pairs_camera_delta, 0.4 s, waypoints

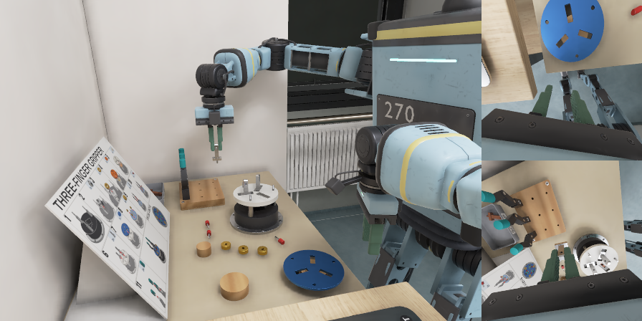R -75 -43 959, 3 94 33, 99 -6 8, 11. L 266 166 640, 5 94 34, 13 -34 93, 36. Base. Camera 473, -4 -94 -33

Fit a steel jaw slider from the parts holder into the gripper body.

R: position x=+47 y=-7 z=-51 rotation rx=-1.6 ry=-42.2 rz=-15.0 grip=-11 | L: position x=+0 y=+0 z=+0
